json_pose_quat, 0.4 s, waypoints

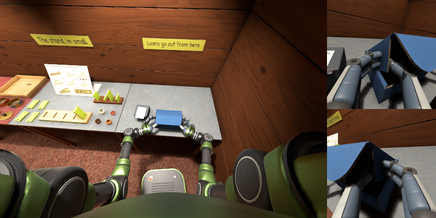R 517 -175 905, 93 37 -10, 36 -93 -9, 1, tips 0 -9 145, 12 8 146, -12 10 147. L 544 36 906, 80 -59 -10, -59 -80 9, 0, tips 0 9 145, 12 -7 146, -12 -9 145. Base. Head -3 56. Camera 102 -4 1685, 56 -3 -83, -6 -100 0
{"right": {"position": [0.517, -0.175, 0.905], "rotation": [0.156, -0.733, -0.105, -0.654], "gripper": 0.001, "thumb": [0.000, -0.009, 0.145], "index": [0.012, 0.008, 0.146], "middle": [-0.012, 0.010, 0.147]}, "left": {"position": [0.544, 0.036, 0.906], "rotation": [0.241, 0.714, -0.199, 0.627], "gripper": 0.000, "thumb": [0.000, 0.009, 0.145], "index": [0.012, -0.007, 0.146], "middle": [-0.012, -0.009, 0.145]}, "base": [0.000, 0.000, 0.000], "head": [-0.055, 0.974]}

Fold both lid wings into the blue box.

{"right": {"position": [0.518, -0.173, 0.902], "rotation": [0.159, -0.735, -0.109, -0.650], "gripper": 0.000, "thumb": [0.000, 0.006, 0.138], "index": [0.012, -0.001, 0.143], "middle": [-0.012, -0.005, 0.141]}, "left": {"position": [0.545, 0.034, 0.904], "rotation": [0.242, 0.715, -0.205, 0.623], "gripper": 0.008, "thumb": [0.000, 0.014, 0.146], "index": [0.012, -0.012, 0.146], "middle": [-0.012, -0.014, 0.145]}}
